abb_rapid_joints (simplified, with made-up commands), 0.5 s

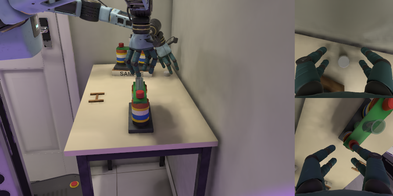R joints 113 35 -119 106 -75 72 43, 449 -128 146, -1 -1 -100, -93 -36 2, 39, tips 19 -27 131, 19 28 133, -19 26 131, -19 -27 131. L joints 77 16 -94 48 -109 55 -53, 695 150 45, 42 -2 -91, -3 -100 0, 80, tips 19 48 131, 19 -49 131, -19 -48 131, -19 49 131. Torso joints 693. Base. Camera 201 -882 424, 30 85 -44, 94 -34 0
T_ROB_R: MoveAbsJ [112.8,34.9,-118.8,105.9,-75.5,71.8,42.7], v10, fine, tool0;
T_ROB_R: g_MoveTo 39.0;
T_ROB_R: Set_thumb [18.9,-27.4,131.3];
T_ROB_R: Set_index [18.6,27.9,133.3];
T_ROB_R: Set_middle [-18.6,26.3,130.6];
T_ROB_R: Set_ring [-18.6,-27.0,130.7];
T_ROB_L: MoveAbsJ [77.2,16.4,-93.5,47.8,-109.5,55.2,-53.3], v10, fine, tool0;
T_ROB_L: g_MoveTo 80.4;
T_ROB_L: Set_thumb [18.6,48.0,130.7];
T_ROB_L: Set_index [18.6,-48.6,130.9];
T_ROB_L: Set_middle [-18.6,-48.0,131.2];
T_ROB_L: Set_ring [-18.6,48.5,130.9];
Set_torso [692.8];
Set_base [0.0,0.0,0.0];

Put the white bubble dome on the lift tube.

T_ROB_R: MoveAbsJ [113.3,36.1,-118.7,107.2,-76.0,71.2,43.0], v20, fine, tool0;
T_ROB_R: g_MoveTo 39.1;
T_ROB_R: Set_thumb [18.9,-28.8,130.8];
T_ROB_R: Set_index [18.6,28.9,131.0];
T_ROB_R: Set_middle [-18.6,28.5,130.6];
T_ROB_R: Set_ring [-18.6,-28.6,130.7];
T_ROB_L: MoveAbsJ [77.3,16.8,-93.7,48.4,-109.7,55.2,-52.9], v10, fine, tool0;
T_ROB_L: g_MoveTo 78.0;
T_ROB_L: Set_thumb [18.6,44.4,130.7];
T_ROB_L: Set_index [18.6,-45.4,131.0];
T_ROB_L: Set_middle [-18.6,-44.8,131.2];
T_ROB_L: Set_ring [-18.6,45.5,130.9];
